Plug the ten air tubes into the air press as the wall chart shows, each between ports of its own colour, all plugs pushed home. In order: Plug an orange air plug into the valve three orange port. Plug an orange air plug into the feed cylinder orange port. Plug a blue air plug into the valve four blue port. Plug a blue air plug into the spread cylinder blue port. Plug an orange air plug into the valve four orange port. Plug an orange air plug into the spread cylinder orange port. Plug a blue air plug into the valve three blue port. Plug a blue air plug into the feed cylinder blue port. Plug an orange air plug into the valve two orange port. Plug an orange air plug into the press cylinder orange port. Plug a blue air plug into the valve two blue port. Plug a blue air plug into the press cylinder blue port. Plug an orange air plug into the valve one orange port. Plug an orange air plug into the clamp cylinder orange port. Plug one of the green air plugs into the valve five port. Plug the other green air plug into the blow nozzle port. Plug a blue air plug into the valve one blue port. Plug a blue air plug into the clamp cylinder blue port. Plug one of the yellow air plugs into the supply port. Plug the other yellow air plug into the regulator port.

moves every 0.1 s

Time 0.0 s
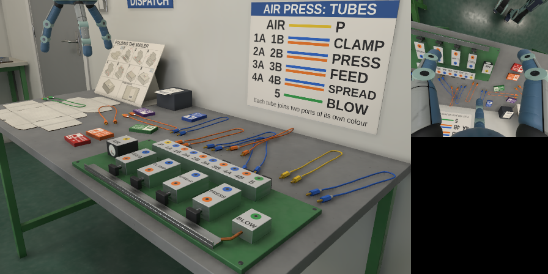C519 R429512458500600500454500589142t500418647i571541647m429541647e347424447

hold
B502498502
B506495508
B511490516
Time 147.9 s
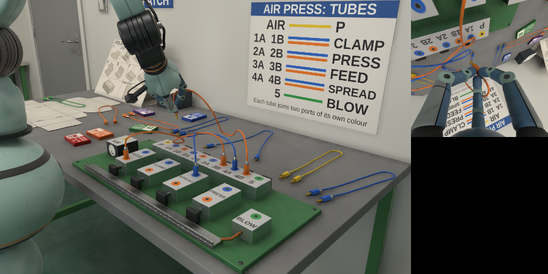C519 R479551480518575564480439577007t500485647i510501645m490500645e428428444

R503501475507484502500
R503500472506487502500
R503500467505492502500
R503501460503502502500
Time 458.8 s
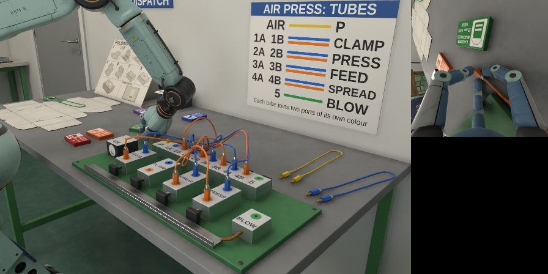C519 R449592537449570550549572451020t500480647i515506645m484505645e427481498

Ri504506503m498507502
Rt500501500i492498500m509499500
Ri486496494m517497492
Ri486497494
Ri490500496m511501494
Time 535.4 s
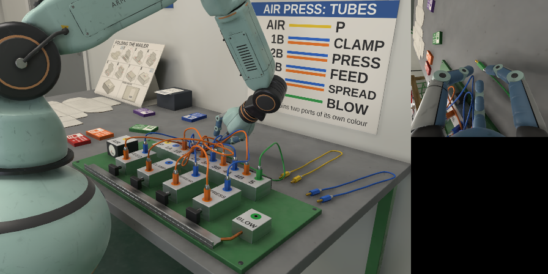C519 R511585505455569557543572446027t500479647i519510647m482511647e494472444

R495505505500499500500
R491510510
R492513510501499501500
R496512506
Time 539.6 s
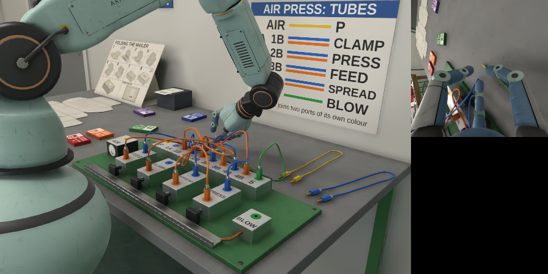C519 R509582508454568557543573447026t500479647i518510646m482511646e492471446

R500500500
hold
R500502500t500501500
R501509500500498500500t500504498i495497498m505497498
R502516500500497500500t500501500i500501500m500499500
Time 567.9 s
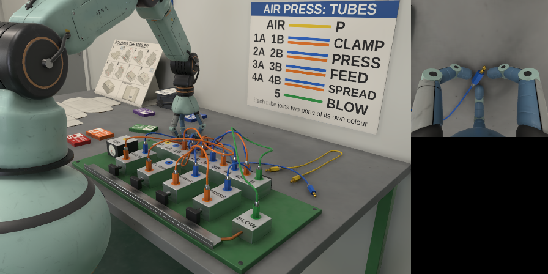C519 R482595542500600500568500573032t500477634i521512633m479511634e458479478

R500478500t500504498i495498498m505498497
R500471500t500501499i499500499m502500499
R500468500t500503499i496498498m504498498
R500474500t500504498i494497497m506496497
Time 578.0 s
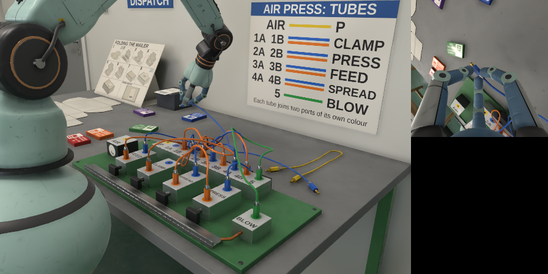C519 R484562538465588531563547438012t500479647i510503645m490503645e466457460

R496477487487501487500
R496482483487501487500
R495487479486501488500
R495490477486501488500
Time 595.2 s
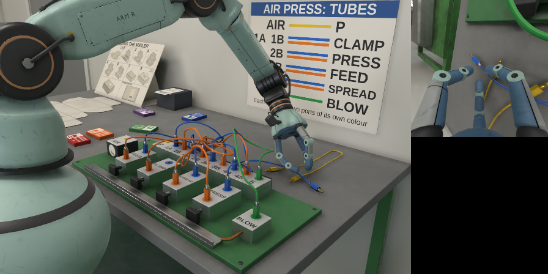C519 R562585458528573438470568567026t500479647i518510647m482510646e491485456

R508507481t500506498i493496497m506497498
R508510481t500503499i497499499m502500499
R505512486t500499500i501501501m499501501
R503512492t500497501
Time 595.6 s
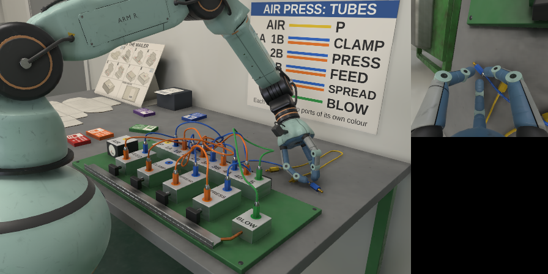C519 R565590451528573438470568567020t500482646i515509646m484509646e494486453

R502511496
R501510497
R501508498
R501507498
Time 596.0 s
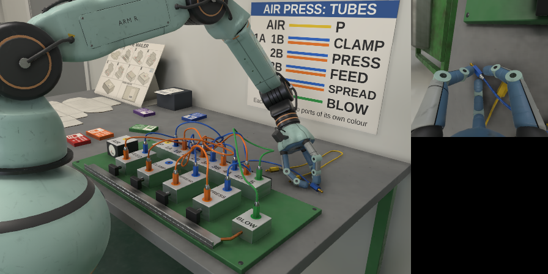C519 R565592450528573438470568567020t500480646i516506645m484506645e495488453

R501506498i501504502m499504502
Ri501506502m499506502
Ri502507502m498507503
Rt500499500i491499500m509499500
Ri486496495m514496495
Rm513497495
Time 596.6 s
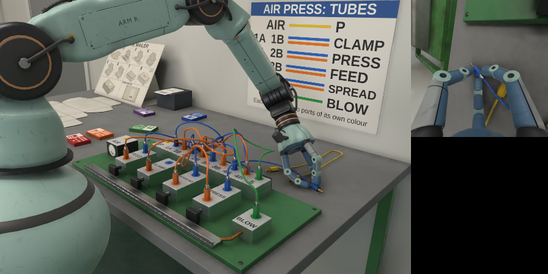C519 R565593450528573438470568567014t500479647i512503645m489503644e495489453

Ri493500497m506500497
Ri495503499m504503500
Rm503504500
Ri496503499
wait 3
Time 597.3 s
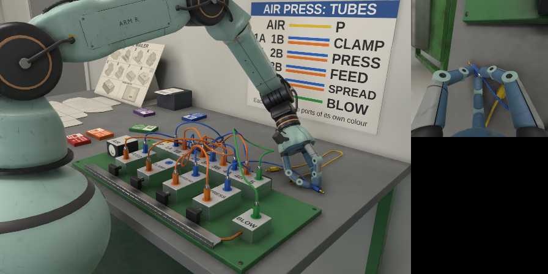C519 R565593450528573438470568567012t500479646i511502644m490502643e495489453

R500496500
R500489500
R500481500i494500498m506500498
R500478499i492498496m508497496
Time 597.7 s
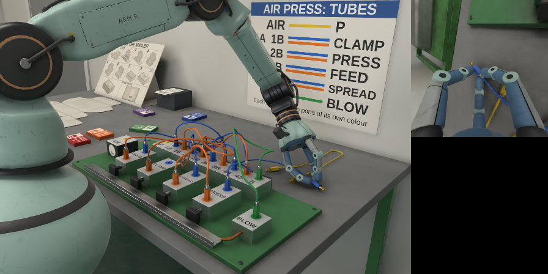C519 R565589450528573438470568567013t500479646i511505644m489505645e495485452

R500485500i491497495m510496495
Ri490497495m510496495
R500500500499500500500i489497495m511497495
Rm511497495
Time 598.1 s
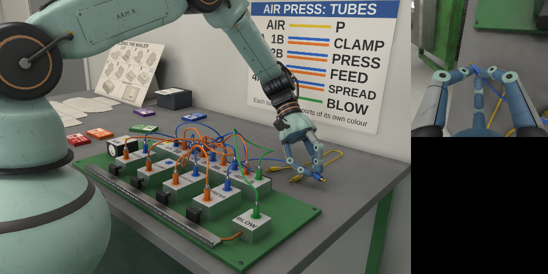C519 R565585450528573437470569566012t500479646i510503644m490503644e494483452

R500498500
R500490500503502499500
R500482500507504498500
R500482499510507498500
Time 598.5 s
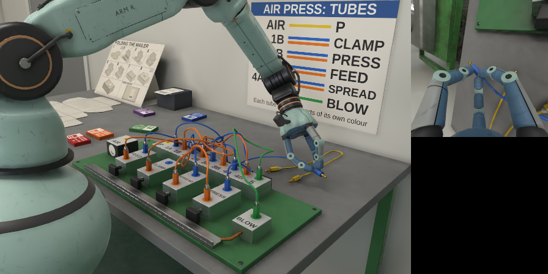C519 R565581450527575440473566571011t500479646i510502644m490503644e493478450

R500485499513509498500
R501486499515510498500
R501486499515510498500
R500487499515511498500
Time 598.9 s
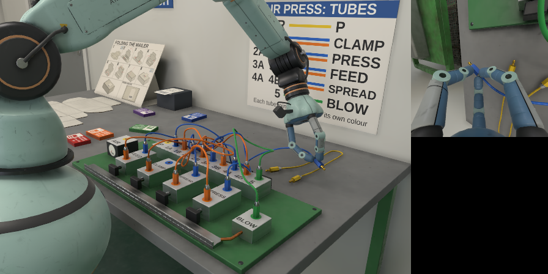C519 R565575450523586454487550586011t500479646i510502644m490503644e492468444

R500488498515511497500
R500488499515511497500
R500488499514512497500
R500488499514512497500
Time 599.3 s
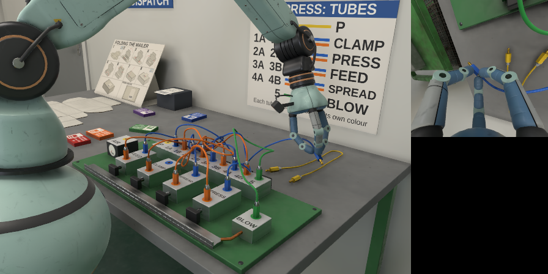C519 R565570450520593470505530595011t500479646i510502644m490503644e490460437

R500488499514512497500
R500489498514512497500
R500490499513512497500
R500489499513512497500
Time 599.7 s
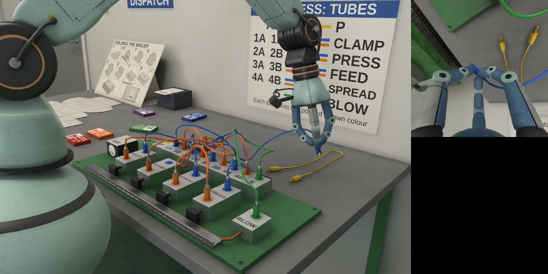C519 R565565450521597486524509597011t500479646i510502644m490503644e487453432

R499489499513513497500
R498490498513513497500
R497490499512513496500
R496490500512513496500
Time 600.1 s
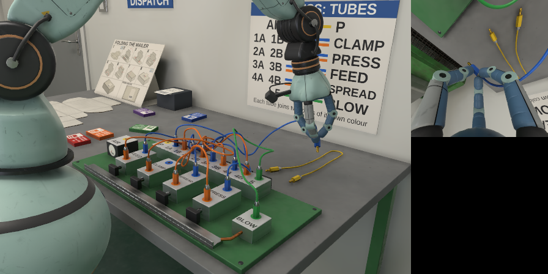C519 R565560450526597500542488590011t500479646i510502644m490503644e484447427

R495490500512513497500
R494491500512514497500
R493491500511514497500
R492492499511514497500
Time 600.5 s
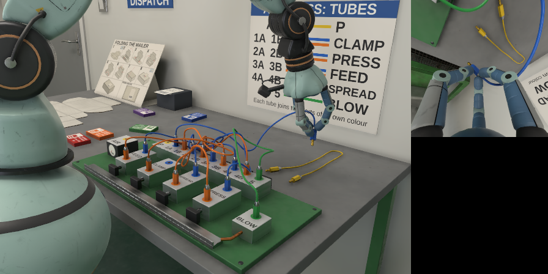C519 R562556450532594512559471575011t500479646i510502644m490503644e479441424

R492493500511514497500
R491494501510515497500
R490494501510515497500
R489494501509515497500
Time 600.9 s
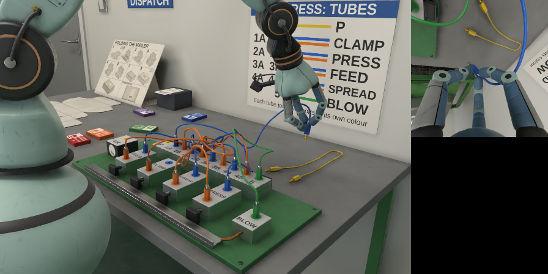C519 R558553451540590518572457554011t500479646i510502644m490503644e473437422

R489495501509515497500
R489496501509516497500
R488495501508516497500
R487496501508516497500
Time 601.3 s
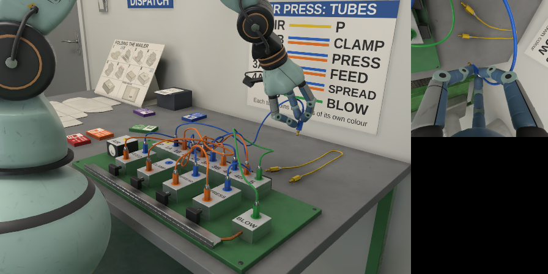C519 R554550451549585519580448529011t500479646i510502644m490503644e468433421

R487497502507516497500
R487497502507517497500
R486497502507517497500
R485498502506517497500
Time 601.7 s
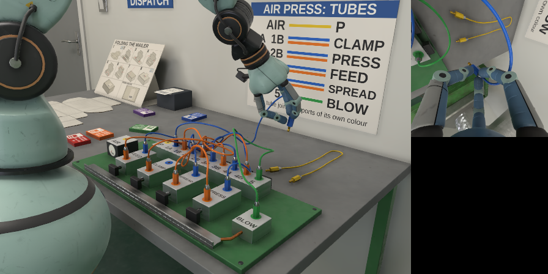C519 R548549452557581515581442502011t500479646i510502644m490503644e462430422

R485498502505517496500
R485499502504517496500
R485499502504517497500
R484499502504518497500
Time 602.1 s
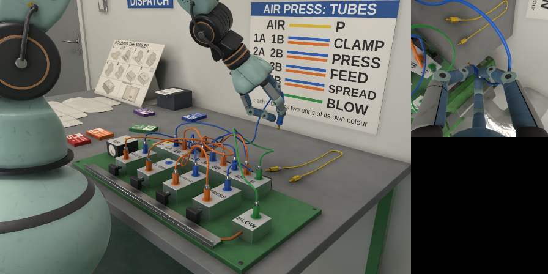C519 R542548453564577505575439476011t500479646i510501644m490503644e458429425

R484499503503518497500
R483499503502517497500
R483500503502517497500
R483500503502518497500
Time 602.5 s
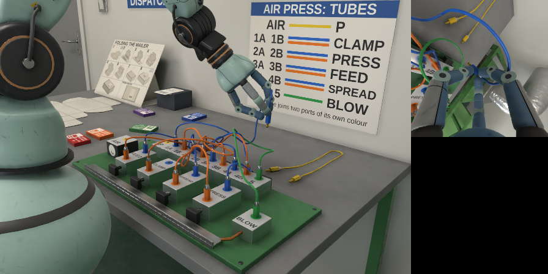C519 R534548454567574490563437454011t500479646i510501644m490503644e455429429

R483500503502519498500
R482500503501519498500
R482500504500518498500
R482500504500518499500
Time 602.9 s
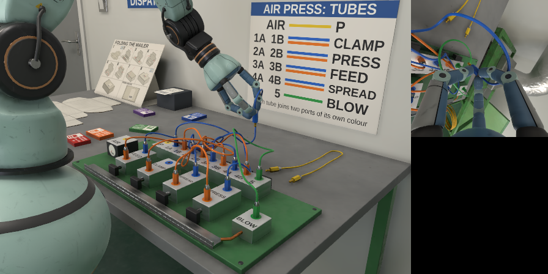C519 R526547454564572473545436438011t500479646i510501644m490503644e453431435

R481500504501518499500
R477500503500515500500
R472500504499511501500
R461500505497501502500
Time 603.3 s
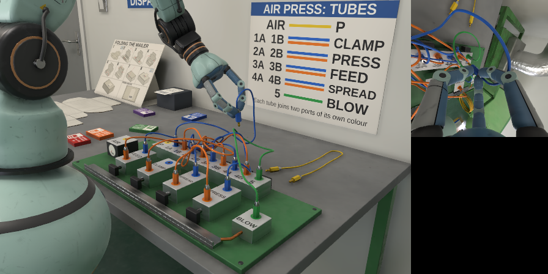C519 R515547456557572460530436429011t500479646i510501644m490503644e451432439

R452501505496491504500
R448502505495486505500
R449504505495484505500
R451509505494484505500
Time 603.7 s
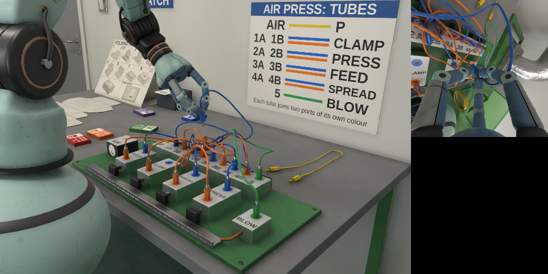C519 R493548458559573465546434441011t500479646i510501644m490503644e441429438

R455514505492484505500
R464520505491487505500
R474525504491490504500
R486527502492494503500
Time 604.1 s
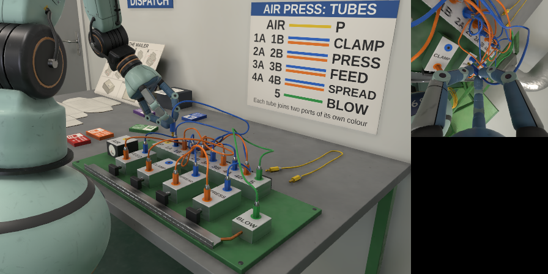C519 R477557460562572468560430460011t500479646i510501644m490503644e435432446

R496524501493498502500
R500515500
R500505500499500501500
hold
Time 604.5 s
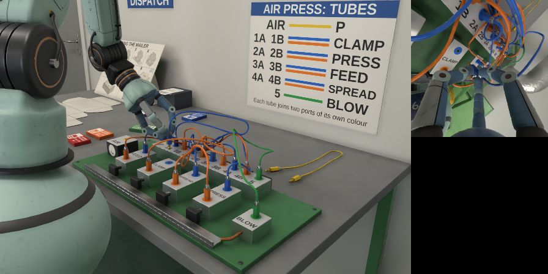C519 R475564461561571464562429466011t500479646i510501644m490503644e436438454

hold
R500504501501500499500
R499509502
R498511502501500498500
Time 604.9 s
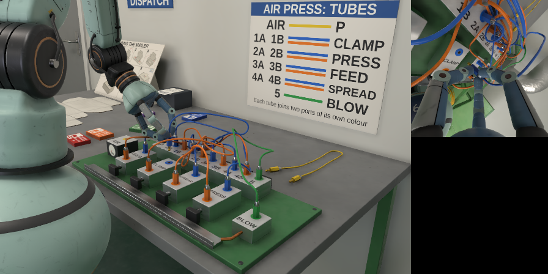C519 R475566461562570465561429465011t500479646i510501644m490503644e436439456

R498511502501500498500
R498511502501500498500
R498510502502500498500
R499506501
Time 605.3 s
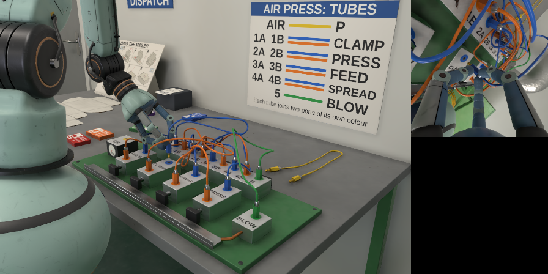C519 R474570462564569466559428464011t500479646i510501644m490503644e435443461

R500502500
hold
hold
R500503500
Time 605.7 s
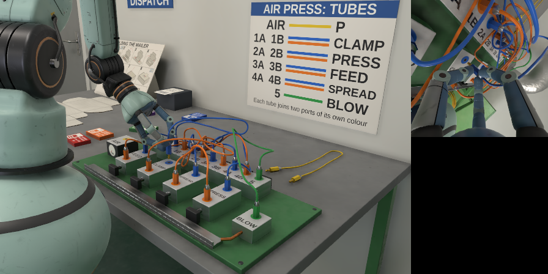C519 R474571462564569466559428464011t500479646i510501644m490503644e436444461

R500506500
R500506501
R500505501
R500505500501500502500
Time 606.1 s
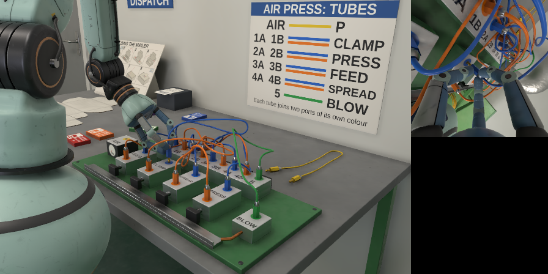C519 R474573462564569466559428464011t500479646i510501644m490503644e436446463

R500506500502500504500
R500505500503500507500
R500504500504500509500
R500504500505500509500
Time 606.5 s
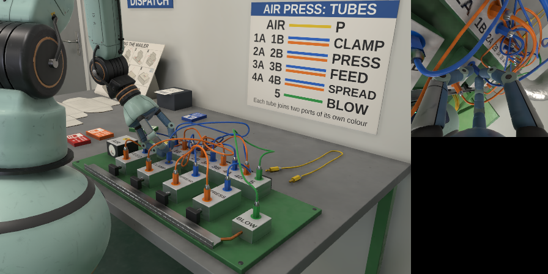C519 R474575462557576469565435461011t500479646i509503644m492504644e438444460

R499504499505500509500
R499507500
R499509501m510495494
R498510501i489495494m510494494
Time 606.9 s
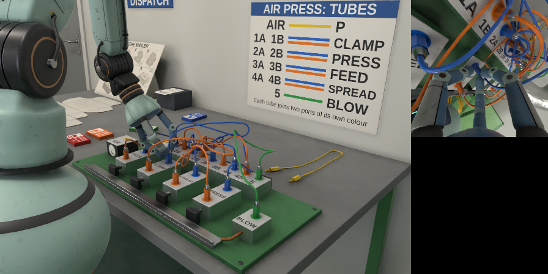C519 R474577462552581473569442458013t500479646i510506645m491507645e440442458

R499511500i489493494
R500508501
R500507501
hold
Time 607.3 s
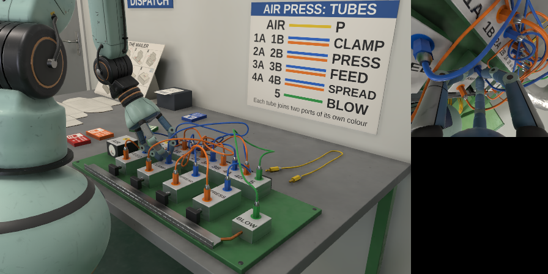C519 R473579462552581473569441458014t500479646i510507645m491507645e440443460

hold
hold
R501502500t500499500i510505502m489504502
R500499500i512506502m487505502
R500499501i513507503m486506503
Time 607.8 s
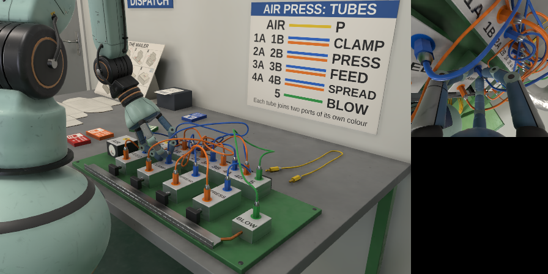C519 R473578462551581473570442458021t500479646i515508646m485509645e440443459

R500498501i507504501m494503501
R499497501i500500501m501500500
R497496501i497499500
R495492502i497498500
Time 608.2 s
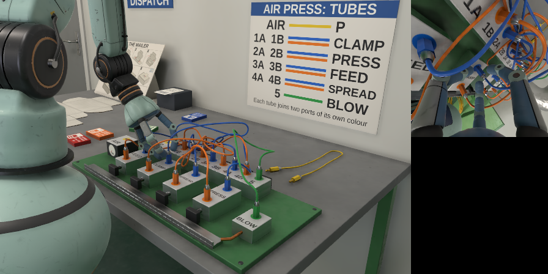C519 R472577463551582473570442458029t500479646i521512647m480511647e439442458

R493487504
R490480505
R489473505
R491465504
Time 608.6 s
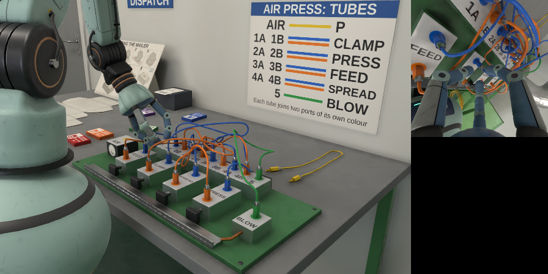C519 R468568465551582473570442458027t500478646i519511647m481511646e435436451

R494457504
R497453502
R499452500
R500455500
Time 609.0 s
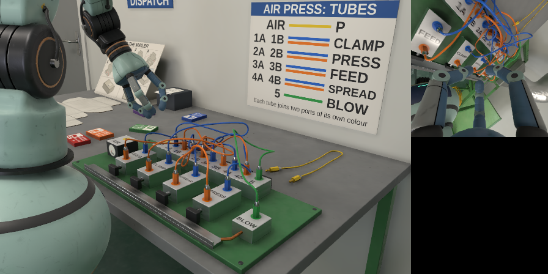C519 R467548466551582474570443458027t500478646i519510647m481511646e432425433

R500462500
R500478500
hold
hold
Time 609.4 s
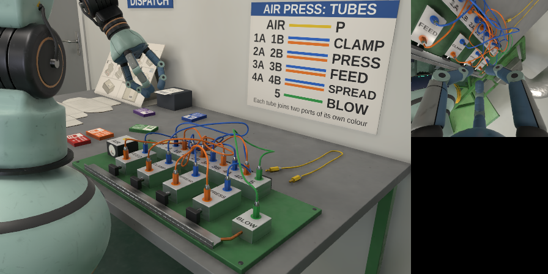C519 R466537466551582473570442458027t500478646i519510647m481511646e431422424

hold
hold
Rt500491503i507505502m493504503
Rt500476505i524514505m476514506
